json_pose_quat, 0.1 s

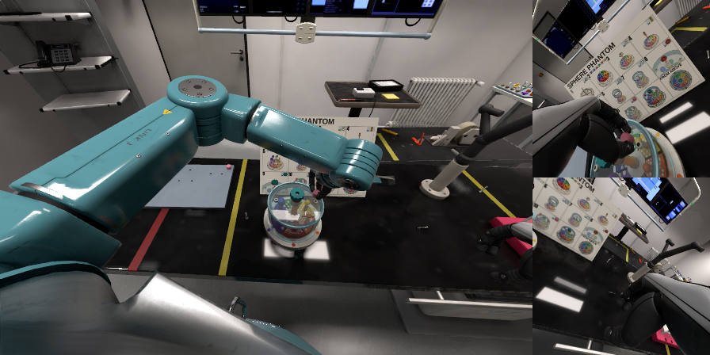R 393 -326 201, 0 1 -100, 100 0 0, 40, tips 15 19 125, 21 74 125, 4 75 125. L 465 25 171, 1 0 -100, -85 -53 -1, 13, tips 15 -32 124, 24 -58 125, 7 -61 125. Base. Head 23 45. Camera 103 31 562, 65 27 -71, 39 -92 0
{"right": {"position": [0.393, -0.326, 0.201], "rotation": [0.002, -0.708, -0.706, -0.002], "gripper": 0.040, "thumb": [0.015, 0.019, 0.125], "index": [0.021, 0.074, 0.125], "middle": [0.004, 0.075, 0.125]}, "left": {"position": [0.465, 0.025, 0.171], "rotation": [0.002, -0.874, 0.486, -0.002], "gripper": 0.013, "thumb": [0.015, -0.032, 0.124], "index": [0.024, -0.058, 0.125], "middle": [0.007, -0.061, 0.125]}, "base": [0.000, 0.000, 0.000], "head": [0.400, 0.788]}

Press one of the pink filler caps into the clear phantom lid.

{"left": {"position": [0.463, 0.022, 0.160], "rotation": [0.001, -0.873, 0.488, -0.003], "gripper": 0.001, "thumb": [0.017, -0.047, 0.120], "index": [0.023, -0.051, 0.123], "middle": [0.007, -0.054, 0.122]}, "head": [0.402, 0.788]}
